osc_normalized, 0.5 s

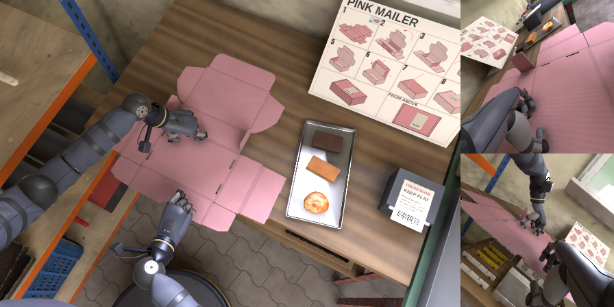R 406 54 -6, 46 8 -88, 87 14 47, 26, tips 16 19 107, 16 76 107, 6 44 74, -10 40 66, -22 39 60. L 596 137 -2, 0 3 -100, -49 87 3, 25, tips 16 -18 106, 17 -73 106, 6 -43 75, -10 -40 66, -21 -39 60. Base. Camera 289 -228 981, 31 22 -93, 46 -89 -6

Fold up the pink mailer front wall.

[0.038, 0.001, -0.003, 0.000, 0.000, 0.000, 0.46, 0.000, 0.000, 0.000, 0.000, 0.000, 0.000, 0.000, 0.000, 0.000, 0.000, 0.000, 0.000, 0.000, 0.000, 0.000, 0.000, 0.000, 0.000, 0.000, 0.000, 0.000, 0.35, 0.000, 0.000, 0.000, -0.006, -0.024, 0.008, 0.000, 0.000, 0.000, 0.000, 0.000, 0.000, 0.000, 0.000, 0.000, 0.000, 0.000, 0.000]
